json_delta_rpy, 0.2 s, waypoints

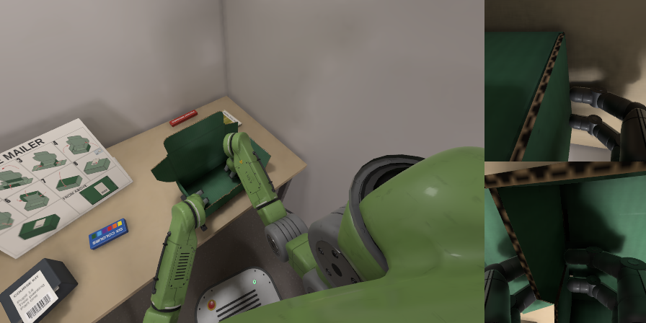R 534 -209 7, 24 -11 -96, -20 97 -16, 1, tips 18 -10 128, 18 7 126, -18 9 127, -18 -8 125. L 463 26 11, 56 0 -83, -18 98 -12, 6, tips 18 10 128, 18 -12 123, -18 -11 125, -18 12 130. Base. Camera 98 -30 714, 54 -24 -81, -41 -91 0

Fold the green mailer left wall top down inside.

{"right": {"position": {"x": -2.5, "y": -0.4, "z": 37.0}, "rotation": {"roll": 3.4, "pitch": 4.0, "yaw": 0.6}, "thumb": {"thumb_x": 0.0, "thumb_y": -0.5, "thumb_z": -0.4}, "index": {"index_x": 0.0, "index_y": 0.5, "index_z": -0.3}, "middle": {"middle_x": 0.0, "middle_y": -1.0, "middle_z": 0.0}, "ring": {"ring_x": 0.0, "ring_y": 1.0, "ring_z": 0.0}}, "left": {"position": {"x": -0.4, "y": 0.6, "z": 0.7}, "rotation": {"roll": 1.1, "pitch": -2.9, "yaw": -0.3}, "grip": 0.00, "thumb": {"thumb_x": -0.1, "thumb_y": -3.3, "thumb_z": -1.5}, "index": {"index_x": 0.0, "index_y": 7.0, "index_z": -1.8}, "middle": {"middle_x": 0.0, "middle_y": 8.8, "middle_z": -6.8}, "ring": {"ring_x": 0.0, "ring_y": -16.0, "ring_z": -12.0}}, "base": {"forward": 0.0, "left": -0.1, "turn_left": 0.0}}
